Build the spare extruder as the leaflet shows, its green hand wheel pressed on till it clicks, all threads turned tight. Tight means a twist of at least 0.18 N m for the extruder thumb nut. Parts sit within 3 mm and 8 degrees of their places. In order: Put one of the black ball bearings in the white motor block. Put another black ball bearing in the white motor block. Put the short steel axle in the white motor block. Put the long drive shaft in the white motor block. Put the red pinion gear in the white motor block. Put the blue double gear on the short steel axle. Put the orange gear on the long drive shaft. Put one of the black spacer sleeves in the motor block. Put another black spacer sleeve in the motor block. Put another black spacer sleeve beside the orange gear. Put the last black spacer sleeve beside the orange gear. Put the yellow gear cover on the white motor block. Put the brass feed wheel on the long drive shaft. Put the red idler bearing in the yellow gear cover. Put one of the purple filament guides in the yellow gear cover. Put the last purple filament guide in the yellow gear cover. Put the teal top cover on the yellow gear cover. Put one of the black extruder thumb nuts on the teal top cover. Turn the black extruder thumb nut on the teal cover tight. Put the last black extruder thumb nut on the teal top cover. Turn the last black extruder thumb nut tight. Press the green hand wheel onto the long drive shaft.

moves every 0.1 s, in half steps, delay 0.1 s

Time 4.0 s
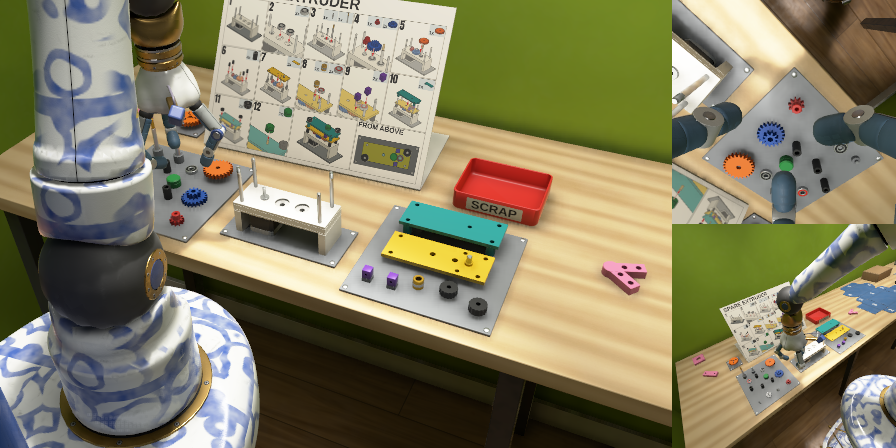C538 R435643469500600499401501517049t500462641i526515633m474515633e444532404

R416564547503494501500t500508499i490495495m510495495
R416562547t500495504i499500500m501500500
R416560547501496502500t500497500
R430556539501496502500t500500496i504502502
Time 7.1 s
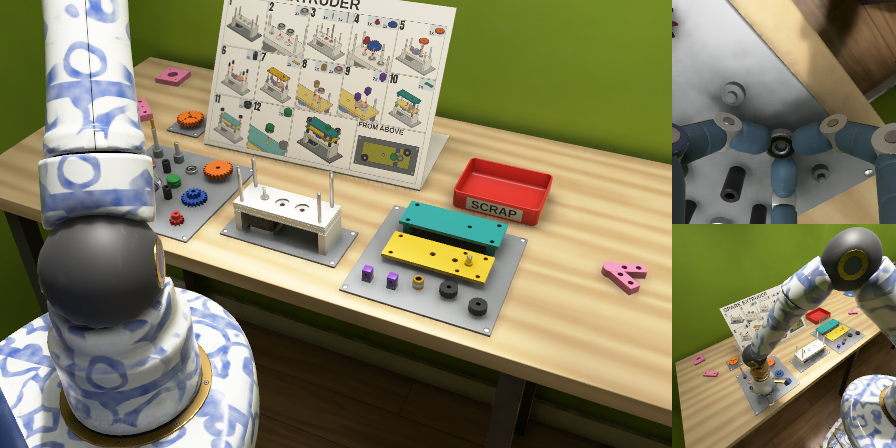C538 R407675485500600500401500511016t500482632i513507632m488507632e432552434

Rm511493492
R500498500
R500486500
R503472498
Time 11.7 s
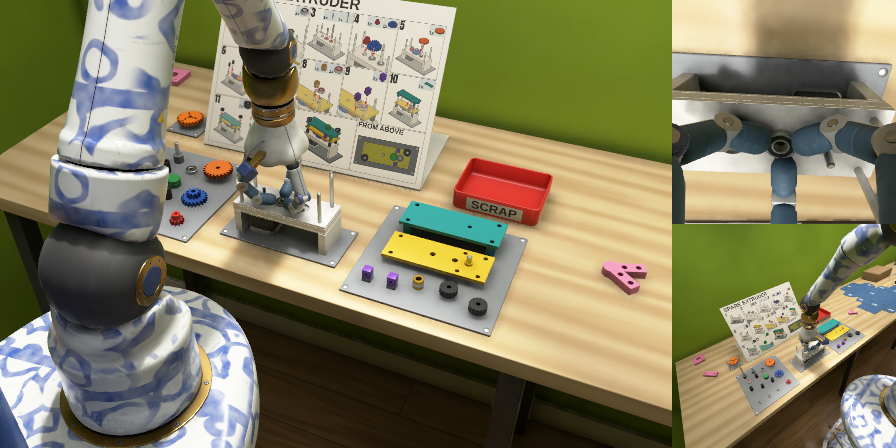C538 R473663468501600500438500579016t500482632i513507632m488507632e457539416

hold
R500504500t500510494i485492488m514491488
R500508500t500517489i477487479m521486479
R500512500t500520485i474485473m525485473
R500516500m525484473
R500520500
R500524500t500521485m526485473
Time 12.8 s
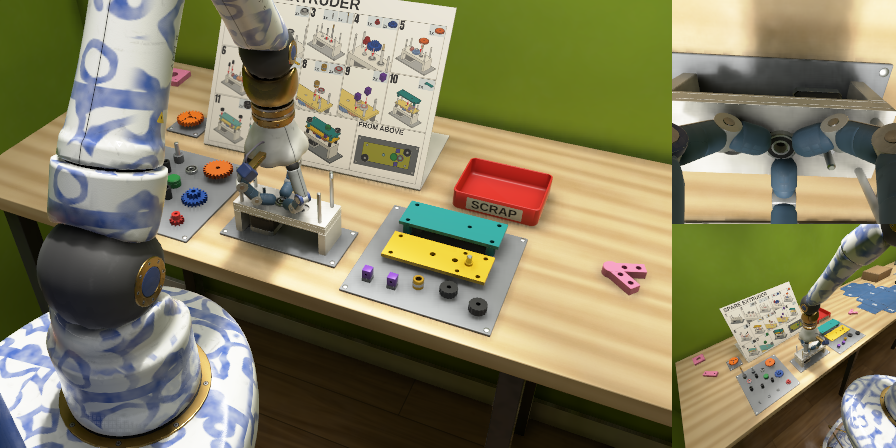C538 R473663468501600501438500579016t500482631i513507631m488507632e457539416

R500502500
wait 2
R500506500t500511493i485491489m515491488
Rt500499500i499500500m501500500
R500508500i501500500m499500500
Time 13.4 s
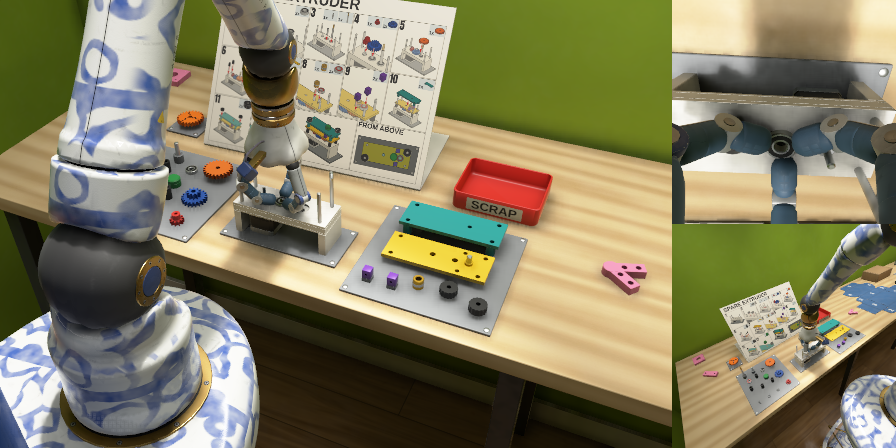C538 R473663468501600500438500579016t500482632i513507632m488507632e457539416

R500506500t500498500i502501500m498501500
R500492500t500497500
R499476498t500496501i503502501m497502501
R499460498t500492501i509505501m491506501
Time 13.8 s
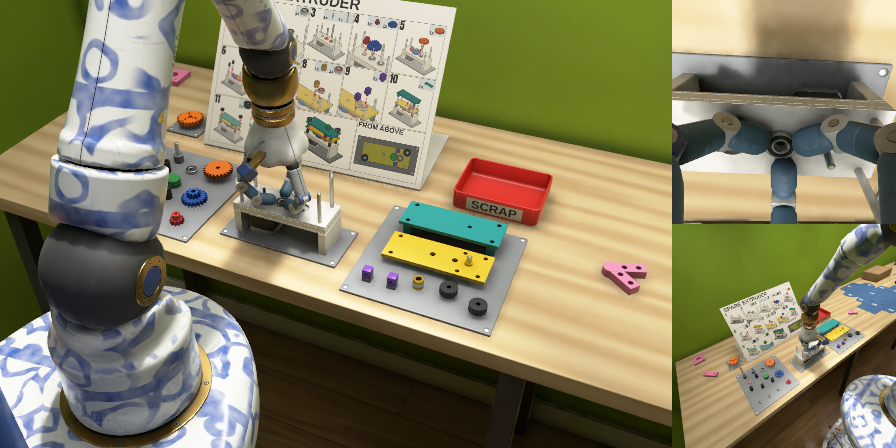C538 R473663468501600500438500579018t500480631i514507631m487508632e457539416

R500448500500502500500t500493501i509506501m490506501
R494430506500508500500
R485414514500514500500
R462422534498520501500
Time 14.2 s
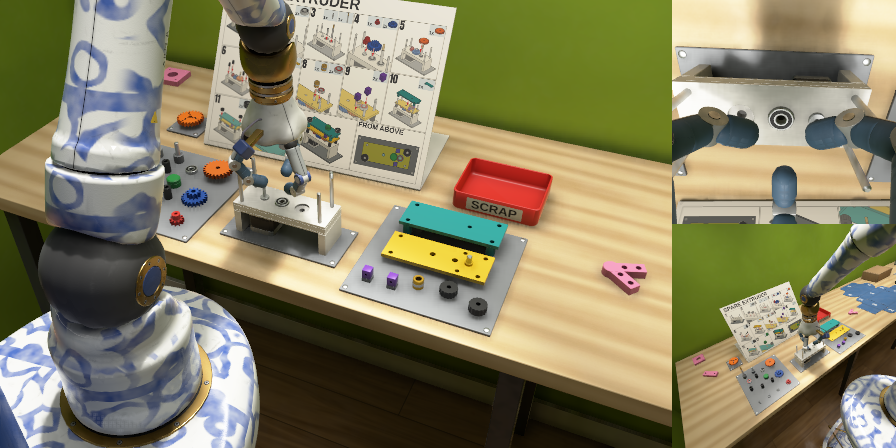C538 R473652469501600501440500580036t500472633i522513632m478513633e454535409

R443446557498524501500i501501500
R430488574498524501500
R425524577501524502500
R425550574501526502500
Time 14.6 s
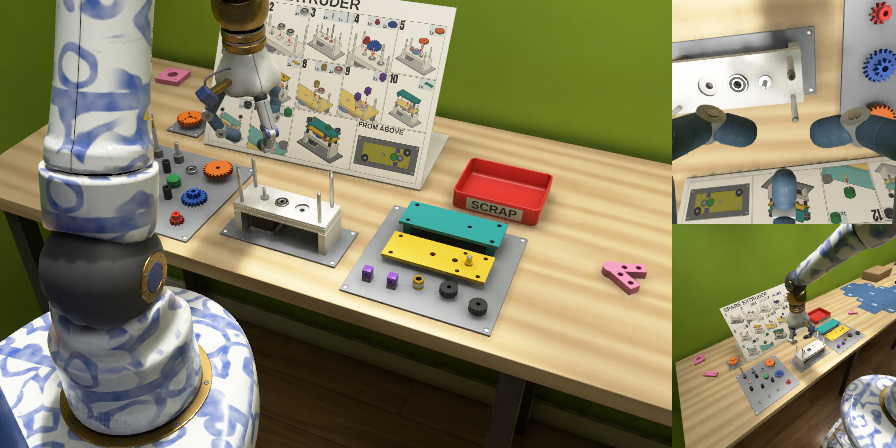C538 R462641479501600500453501588040t500472633i524514633m476514633e449535411

R427560573501526502500
R429564572501526502500
R431566571503526501500
R431566571503526501500
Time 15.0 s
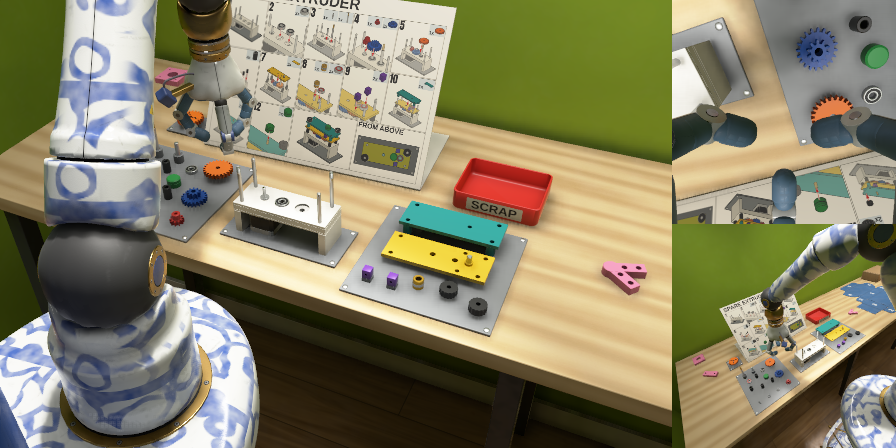C538 R447652494500600499470501596040t500472633i524514633m476514633e445544426

R431562568503524501500
R442556560501518502500
R456546544503512501500
R478536525503506501500
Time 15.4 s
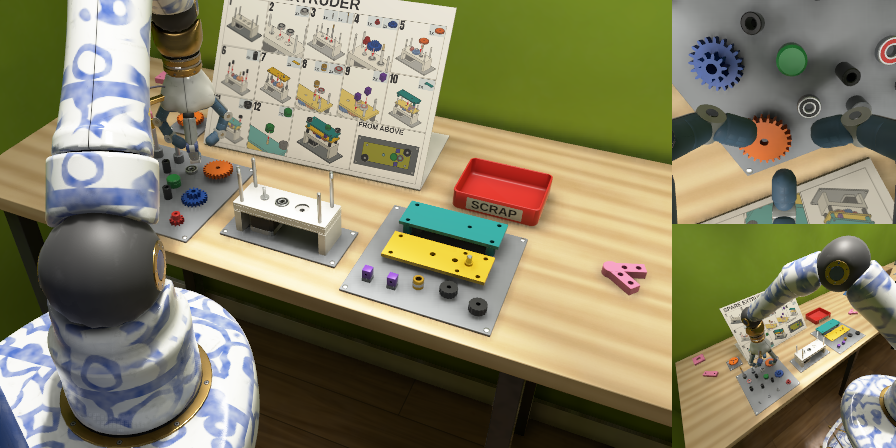C538 R434665508501600499487501599040t500472633i524514633m476514633e438557440

R492526510
R500514500
hold
R502500499
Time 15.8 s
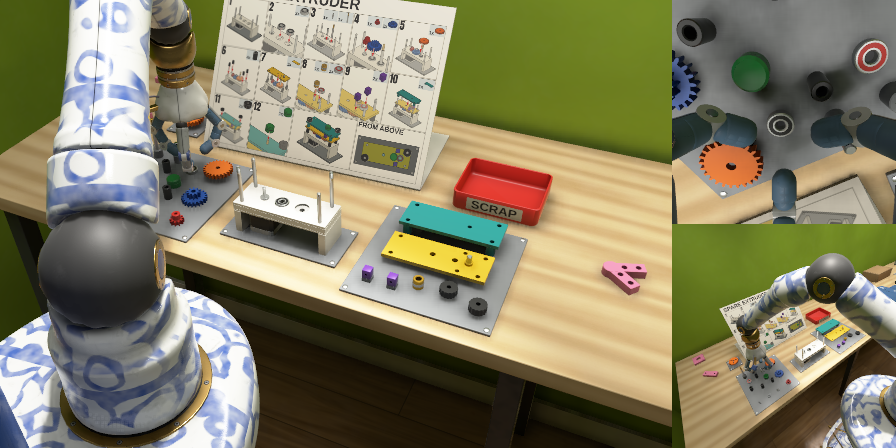C538 R431670511500600500489500599040t500472633i524514633m476514633e436562443

hold
R500502500t500504500i498498500m503498500
R499508498t500506500i496497500m505497500
R499516498
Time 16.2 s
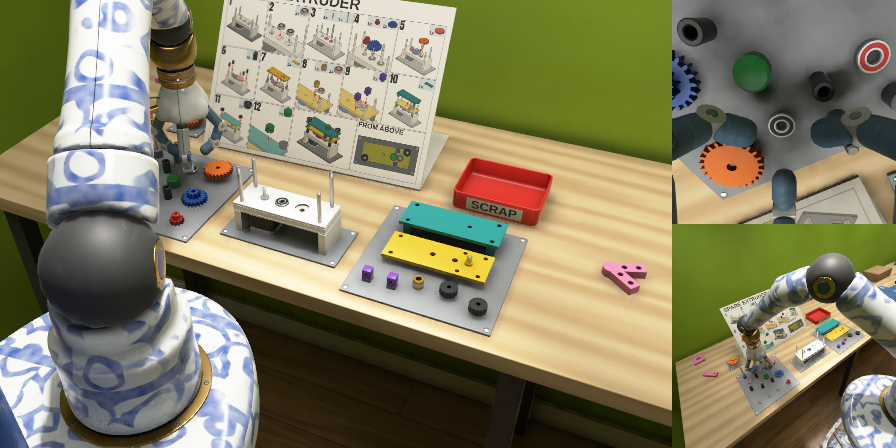C538 R431670511500600500489500599039t500472633i524514633m477514633e436562443

R497520499t500504500i496498500m505497500
R497520499t500503500i496498500m505497500
R499518498i496498500m505497500
R501512497t500503500i496498500m505497500
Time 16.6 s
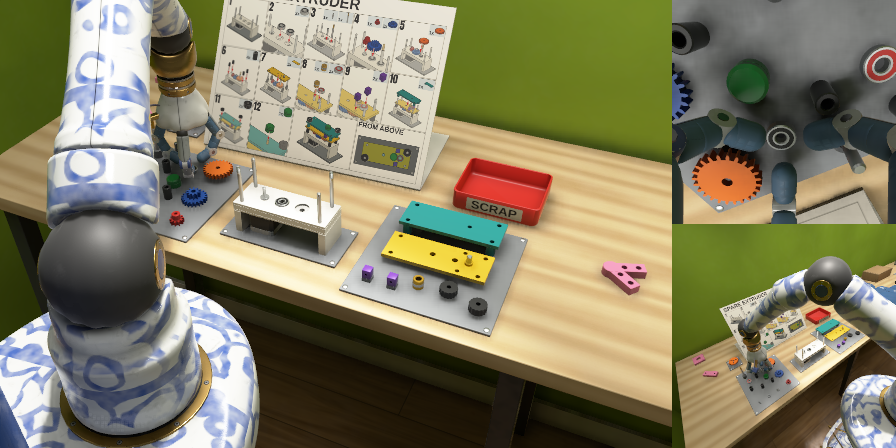C538 R430674511500600500489500599027t500478633i519511633m482510633e436563444

R500506500t500503500i496498500m505497500
R500500500t500504500i496498500m505497500
Rt500504500i496497500m505497500
Rt500499500i496497500m500500499
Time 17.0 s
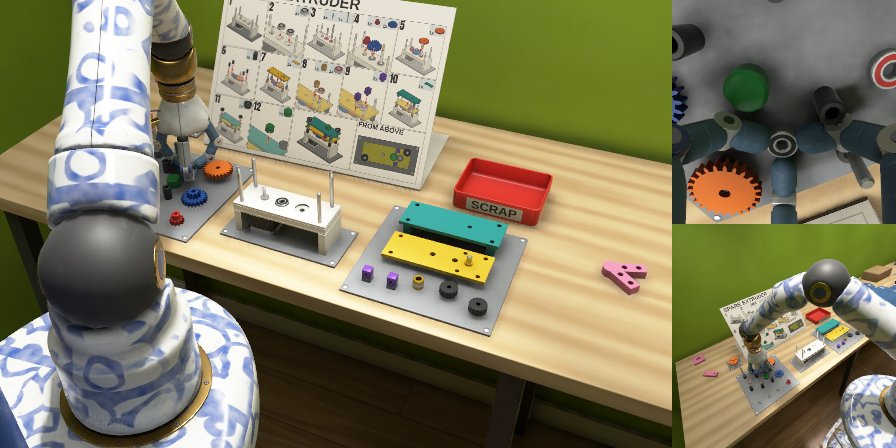C538 R430676510500600500489500599017t500482633i515509633m488507633e436564445

Rt500501499i497498498m504498497
Rt500503497i495498496m505497495
Rm505497497
Rm506496496
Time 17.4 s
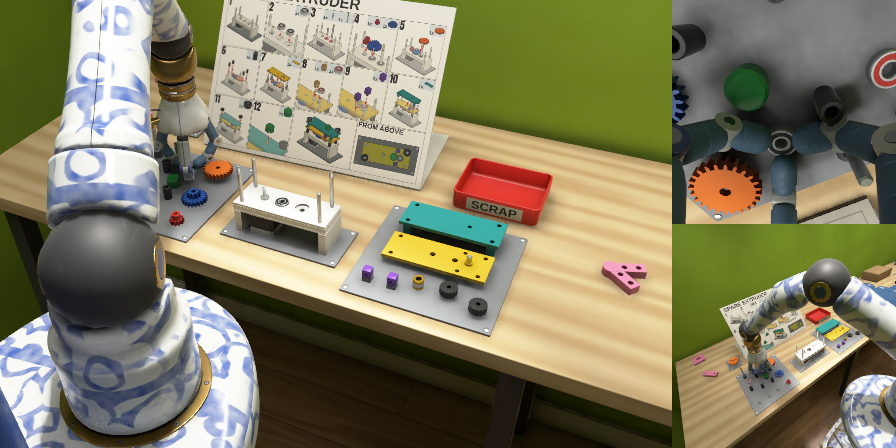C538 R430676510500600500489500599015t500482633i514507633m488507633e436564445

Rt500504497i495497496
Rt500505497i494497496m507495495
R500498500i493496495
R500488500t500506497m508495494
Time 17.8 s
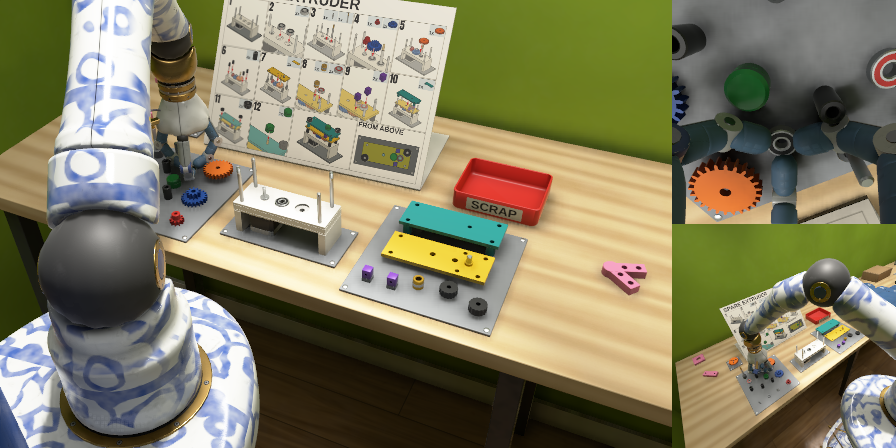C538 R430676510500600500489500599015t500482632i514508632m489507633e436564445

R500470500t500507496i492495494m509494493
R504446495500494500500i491495494
R510426489500486500500t500508495i490495493m510493492
R525414476500478500500
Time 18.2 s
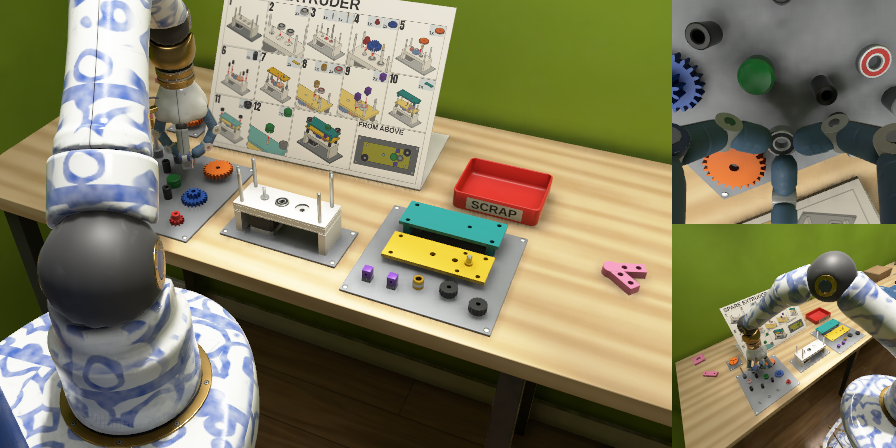C538 R431668510500600500486500599015t500482632i514508632m489507633e436561442

R542412461500470500500t500509495i489494492m512492491
R557424448498468501500
R570440438497468499500t500510494i488493491
R578456431499468498500
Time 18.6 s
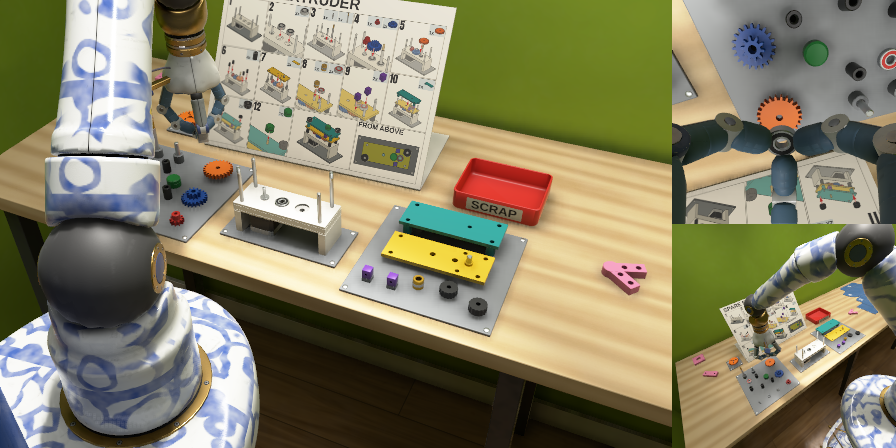C538 R440651501500600501466499594015t500482633i514508632m489507633e442549432

R580466427499468498500
R582474426497468499500
R582480426497466499500
R584486425499468498500
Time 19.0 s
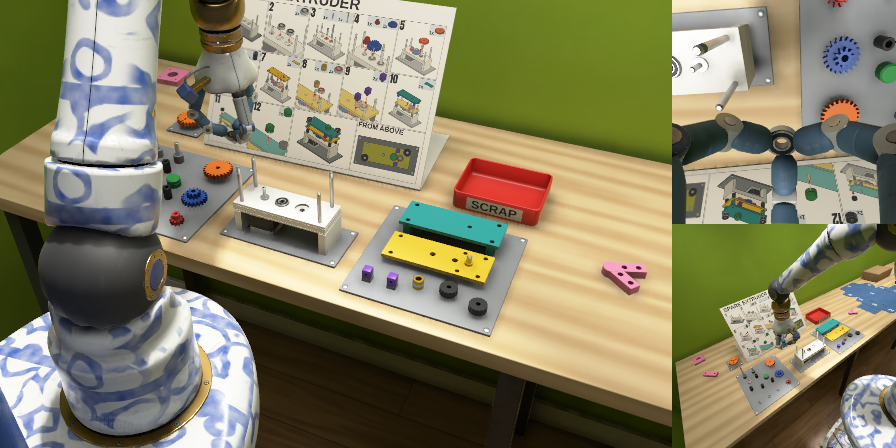C538 R456644487500600501445499584015t500482633i514508632m489507633e449539418

R583494423499468498500
R583506423497468499500
R578520431497470499500
R561538446499474498500
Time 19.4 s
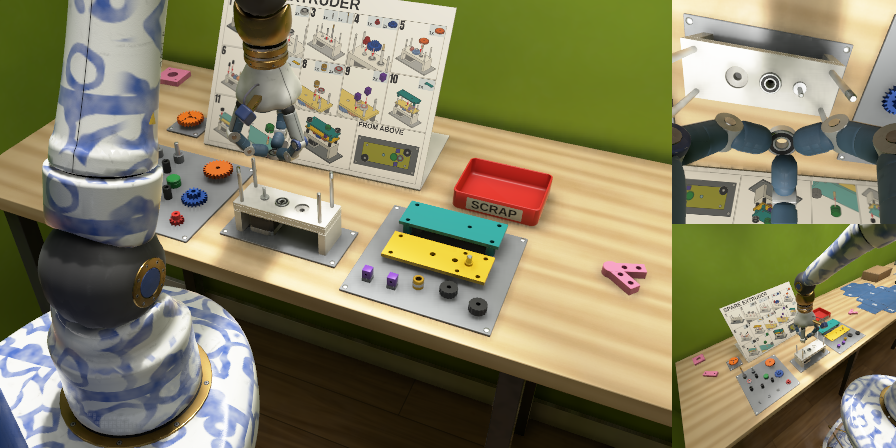C538 R473644471500600501428499569015t500482633i514508632m489507633e454534407

R540552465499482498500
R519552484499490498500
R506546494
R500536500
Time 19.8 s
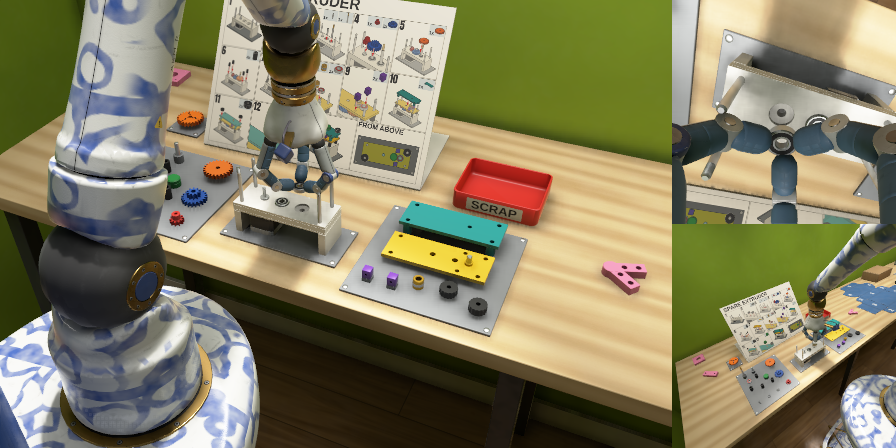C538 R481654465500600500420500560015t500482633i514508632m489507633e459535408

R500528500
R500520500
R500512500
hold
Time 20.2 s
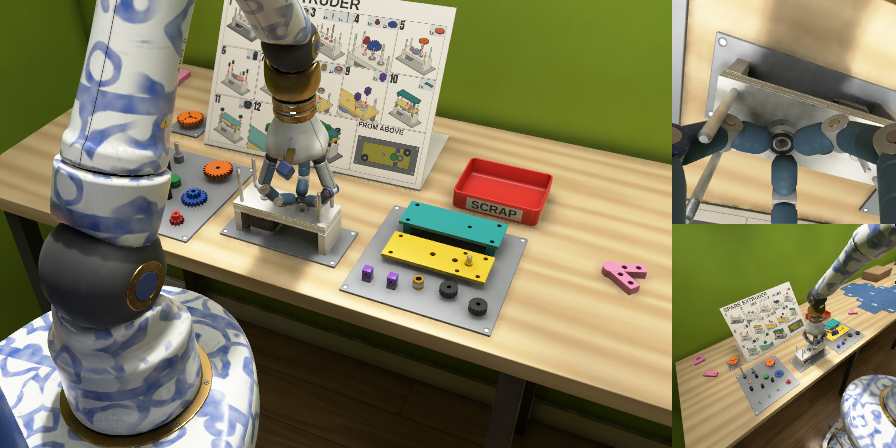C538 R481660465500600500420500560015t500482633i514508632m489507633e461537411

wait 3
R500500500
hold
hold
R500502500m511491491
R501506502
R501508502
R500510500
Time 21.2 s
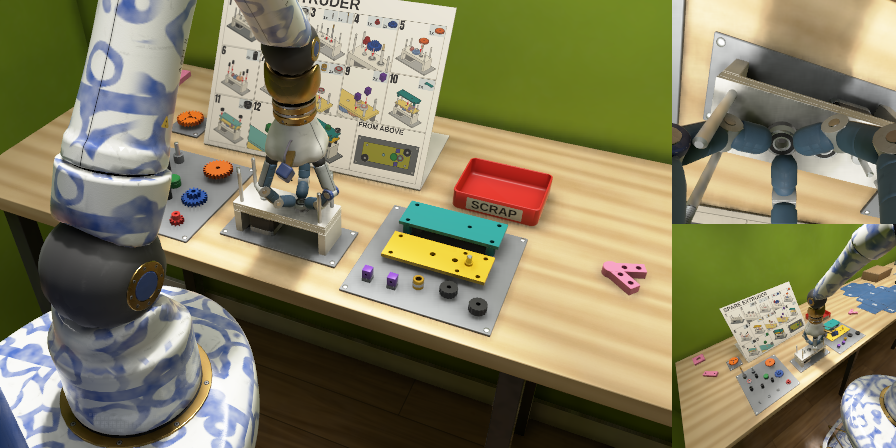C538 R481661465500600500420500560015t500482633i514508632m489507633e461538412

R500510500
R500510500
R500508500
hold
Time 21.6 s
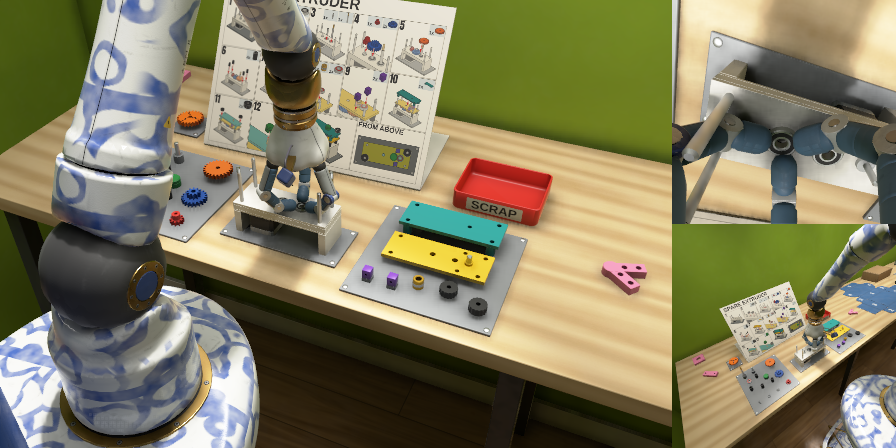C538 R481663465500600500420500560015t500482633i514508632m488507633e462539413

R500500500
hold
hold
hold
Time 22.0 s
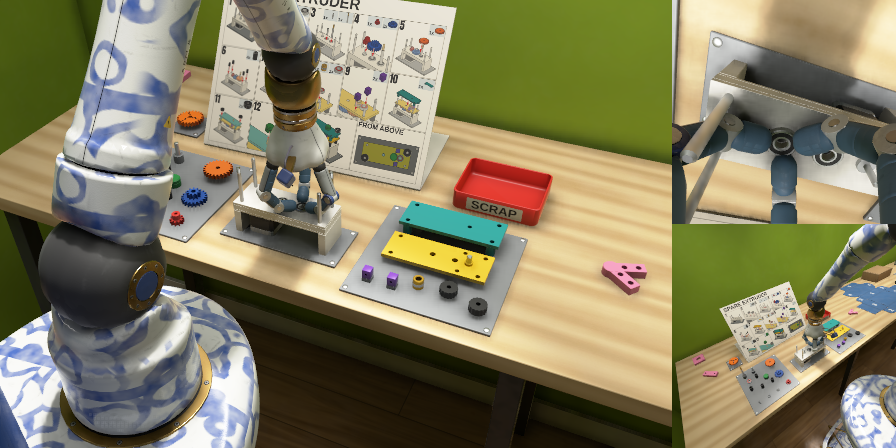C538 R481663465501600500420500560015t500482633i514508632m488507633e462539413

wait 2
R500502500t500505497i494496496m506495496
R500504500t500500499i499500500m501500500
Rt500499500i501500500m499500500
R500500500t500498500i502501500m498501500
R499488498t500497500i503502500m497502500
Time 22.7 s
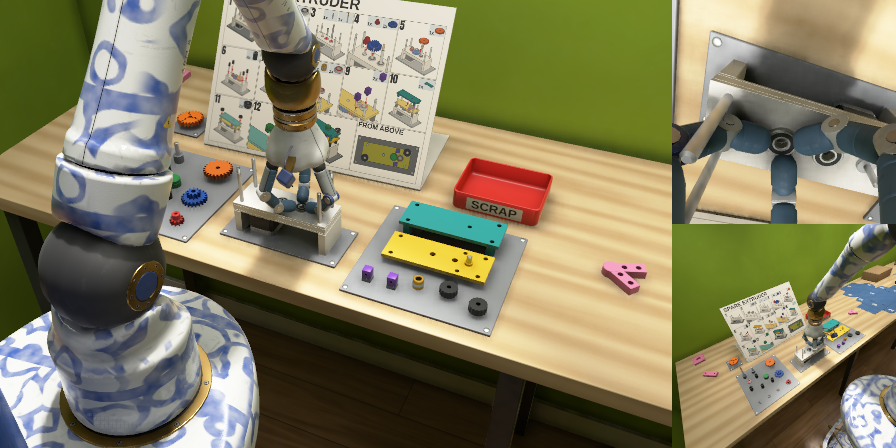C538 R481663465501600500420500560016t500481632i514508632m489507633e462539413

R500470500t500496500i503502500m497502500
R495444503t500498500i503502500m494503500
R489428509
R471424526500502500500t500501500
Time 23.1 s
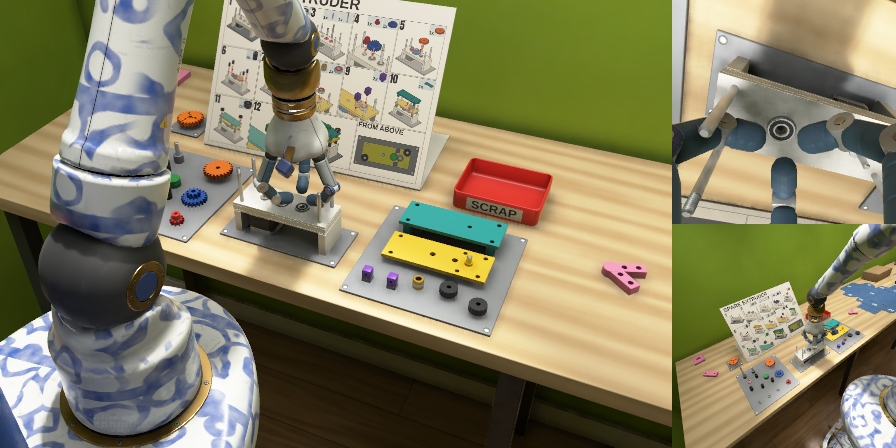C538 R480657465501600500420500560023t500478632i517510632m485509633e460537410

R454430544500504500500m499501500
R438454560498504501500
R428480568499504503500
R424502572
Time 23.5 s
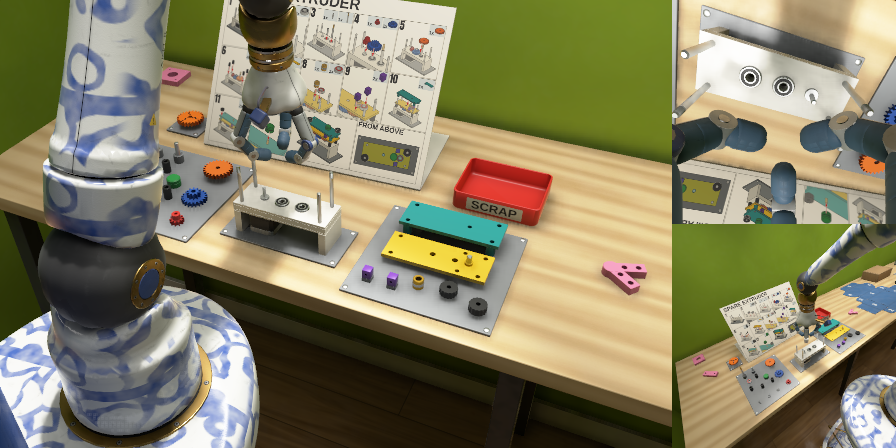C538 R472643473501600500421500562026t500479632i518510632m482510633e455534407

R423514571501502502500
R423524571500504500500
R423530571
R425532570503504501500
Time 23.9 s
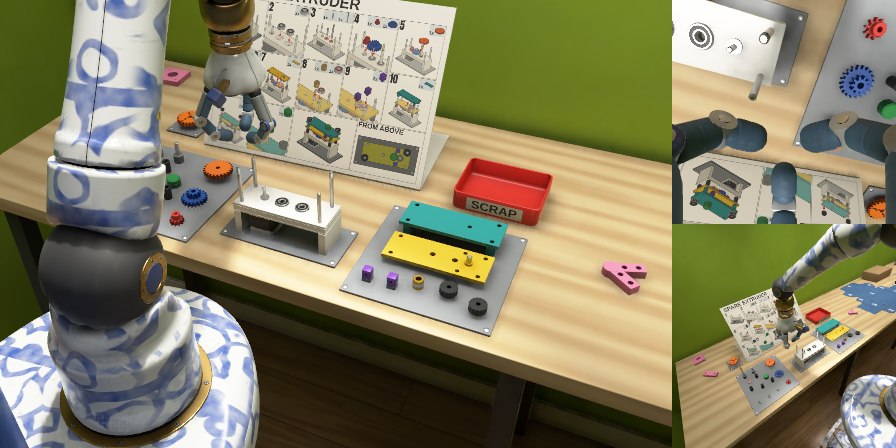C538 R456645488500600499423501564026t500479632i518510632m482510633e452540419

R427534569
R425536570501504502500
R427536569
R428534568503502501500
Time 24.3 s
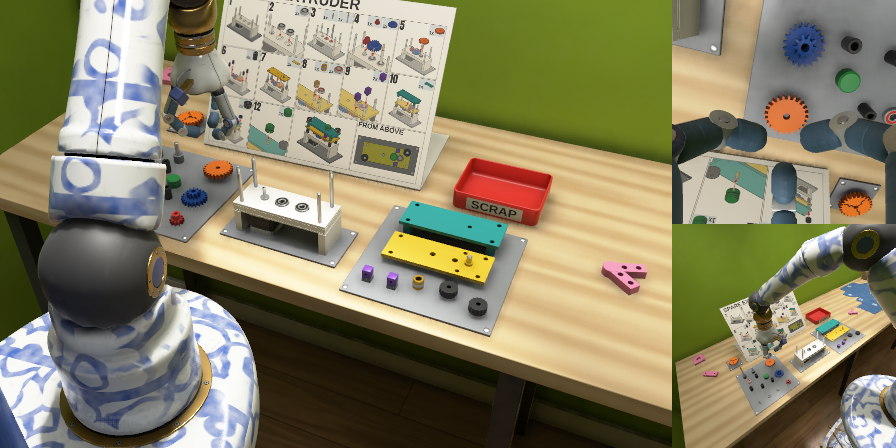C538 R440653502500600499425501566026t500479632i518510632m482511633e446549432

R432532566503502501500
R444532554
R459530541501502502500
R478526522
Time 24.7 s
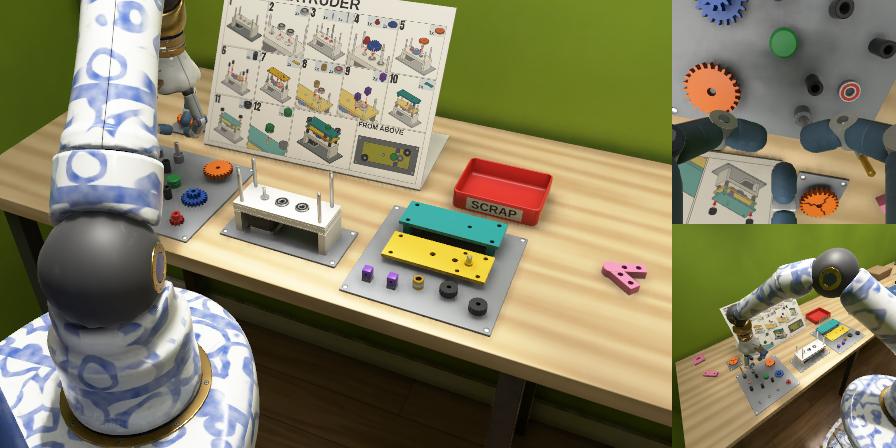C538 R426660516500600499426501567026t500479632i518510632m482511633e439562443

R492522507
R500514500502500499500
hold
hold
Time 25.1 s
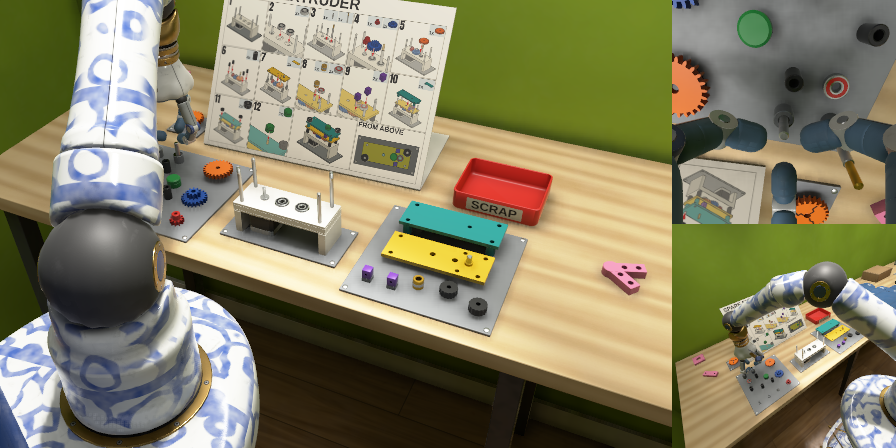C538 R423664518500600499426500567026t500479632i518510632m482511633e438566446

hold
hold
R500508500t500503500i498499500m503498500
R500516500t500505500i496498500m504497500
R500520500m504497500
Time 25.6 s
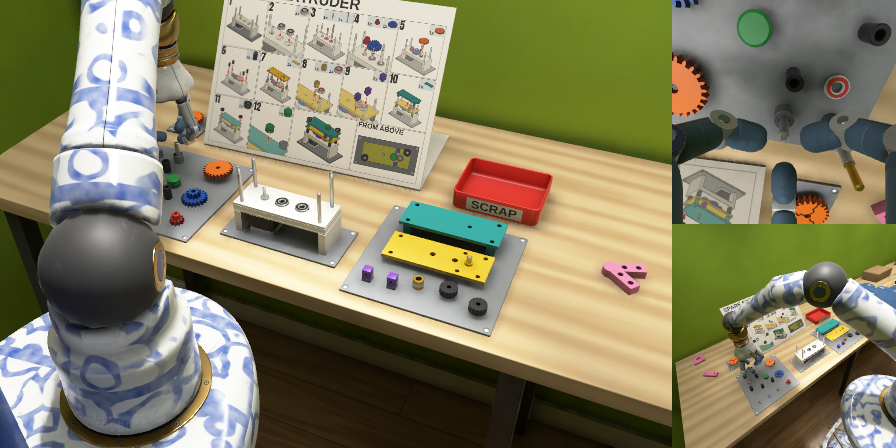C538 R423665518500600500426500567025t500479632i518510632m482510633e438566446

R500520500t500504500i496498500m505497500
R500516500t500504500i496498500m505498500
R500512500i496498500m505498500
Rt500504500i496497500m505498500
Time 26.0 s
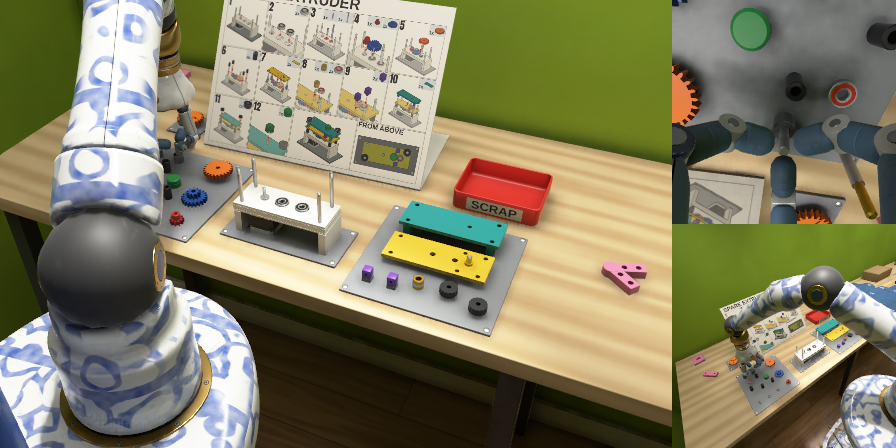C538 R423669518500600500426500567014t500485632i513508632m488507633e437568447

Rt500504500i496497500m505497500
Rt500504500i496497500m505497500
Rt500502500i498499500m501499499
Rt500505496i492496494m508495493
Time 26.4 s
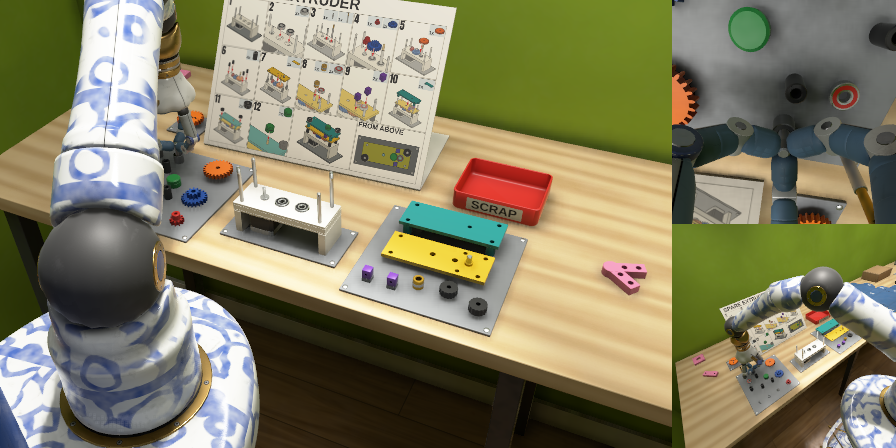C538 R423670518500600500426500567005t500489633i510505633m492505634e437568448

Rt500511491i485492486m515491485
Rt500515487i480488480m520488479
Rt500514489i481489482m519489481
hold
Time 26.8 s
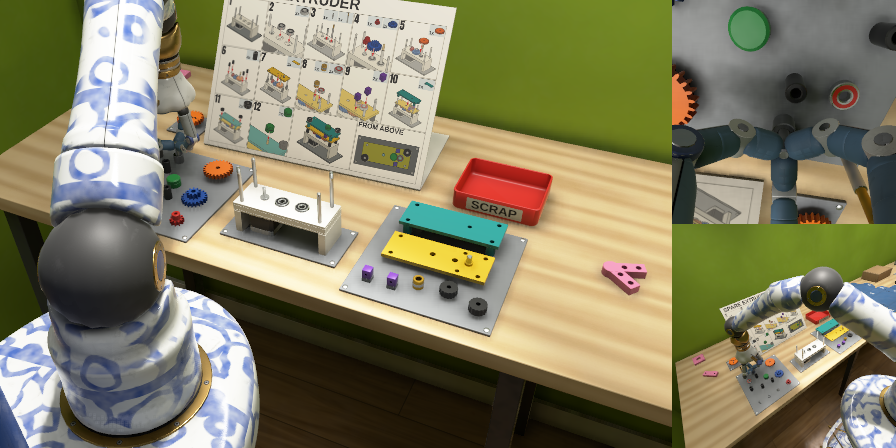C538 R423670518500600500426500567002t500490631i508505632m493504632e437569448

hold
R500486500
R499472498
R499458498
R504450495
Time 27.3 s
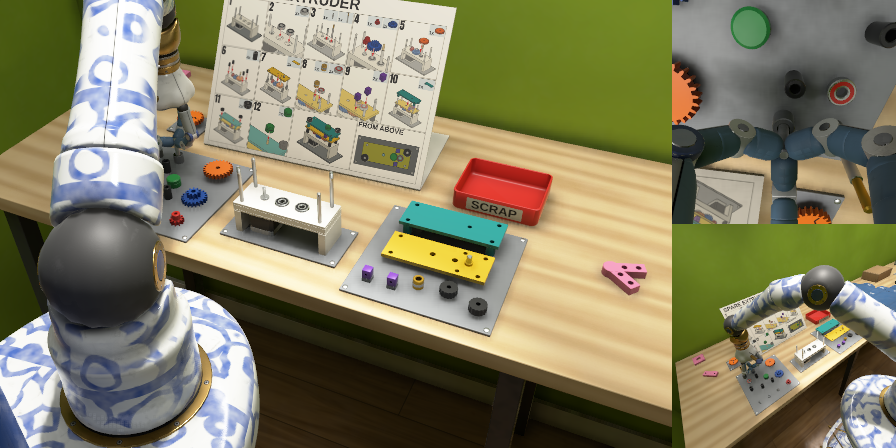C538 R423667518500600500426500567002t500490631i508505632m493504632e438567447

R521442481
R541442459
R557446443
R565452434
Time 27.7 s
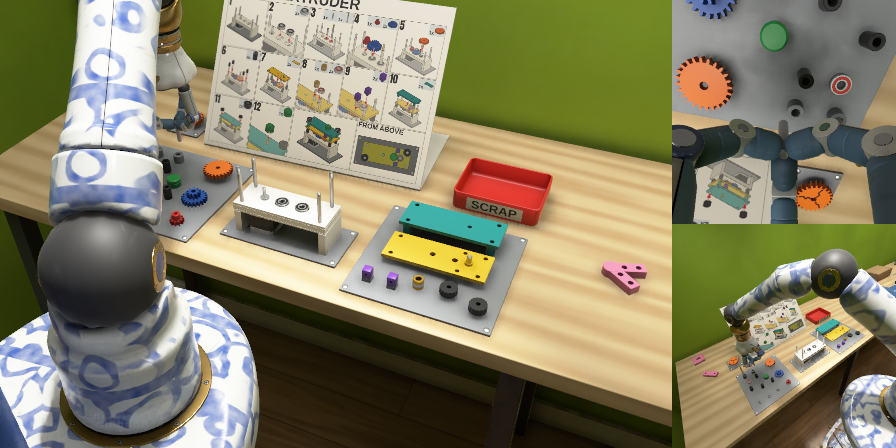C538 R427656514500600500426500567002t500490631i508505632m493504632e440559441

R569458429500500500500
R572458425
R572460425
R573462427
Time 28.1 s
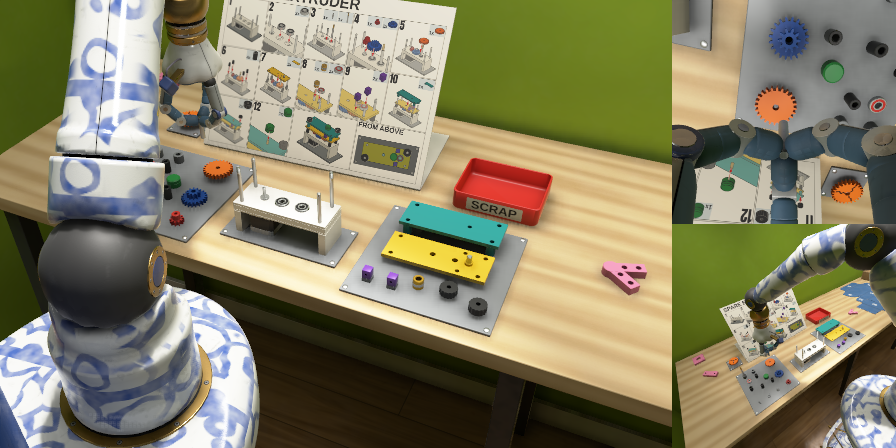C538 R441647500500600501426499567002t500490631i508505632m493504632e447545427

R575466426497502499500
R576470425
R574480424
R574492424
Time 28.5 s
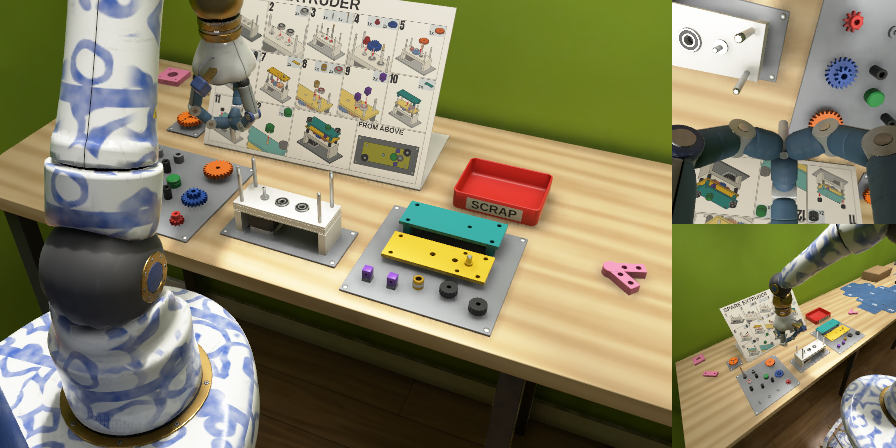C538 R456640485500600501427499568002t500490631i508505632m493504632e451536413

R570516431
R562540440
R540556462
R519556482
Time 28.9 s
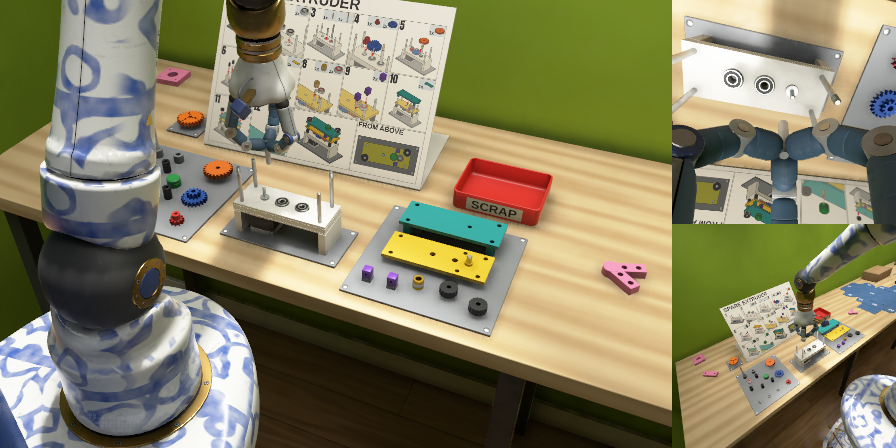C538 R470642470499600500427499568002t500490631i508505632m493504632e454533405

R506544494
R501528497
R500516500
R500510500
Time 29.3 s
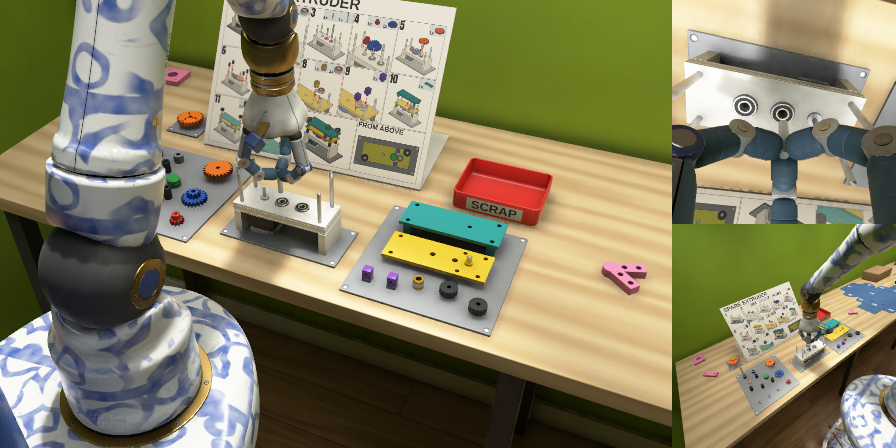C538 R473652468499600500427500568002t500490631i508505632m493504632e456535408

hold
hold
hold
hold
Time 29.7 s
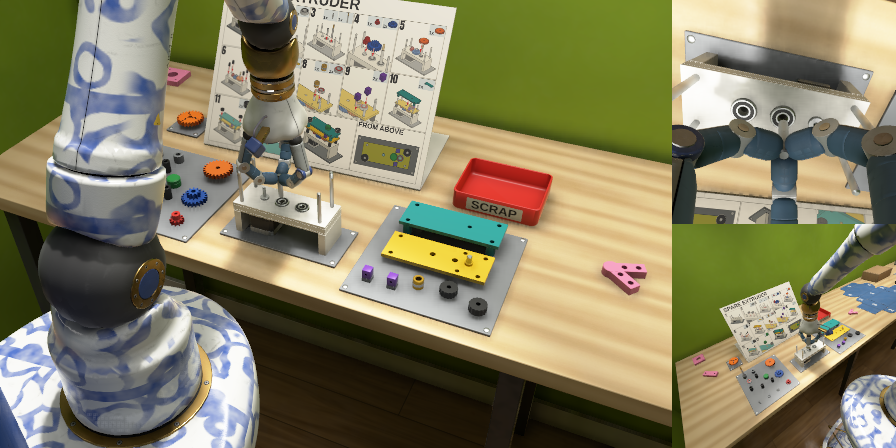C538 R473653468500600500427500568002t500490631i508505632m493504632e457535409

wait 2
R500502500
R501506502498500501500
R503510501
R503510501
R501510502
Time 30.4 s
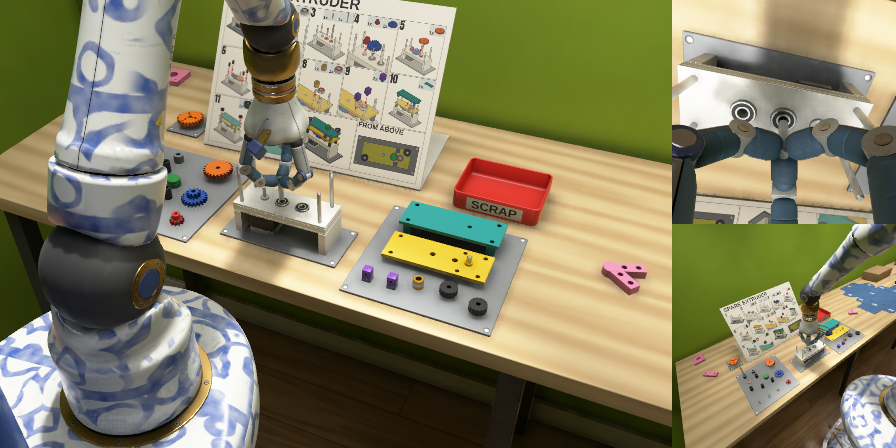C538 R473654468499600499427500568002t500490631i508505632m493504632e457536410

R500510500
R500510500
R500510500
R500510500
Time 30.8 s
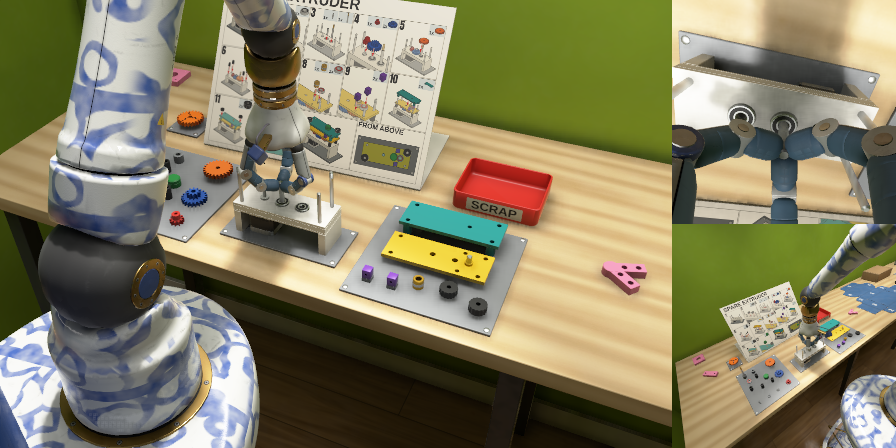C538 R473656468499600499427500568002t500490631i508505632m493504632e458537412

R500510500
R500510500
R500510500
R500508500
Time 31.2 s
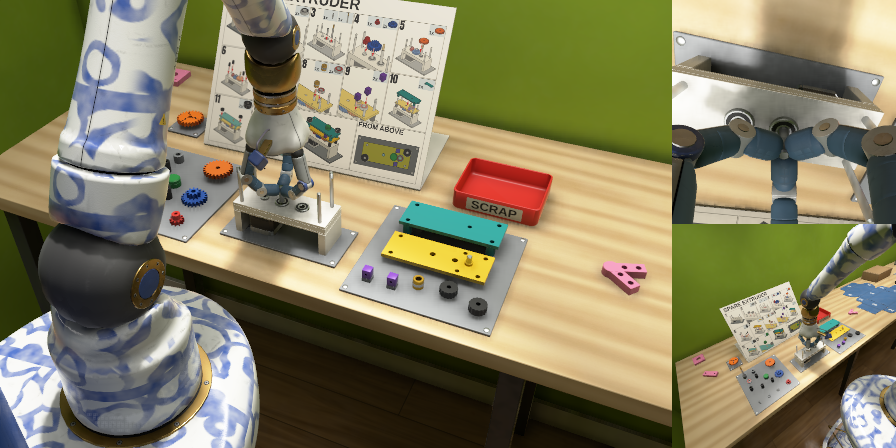C538 R473659468499600499427500568002t500490631i508505632m493504632e458538413

Ri481488481m520490482
R500500500
hold
hold
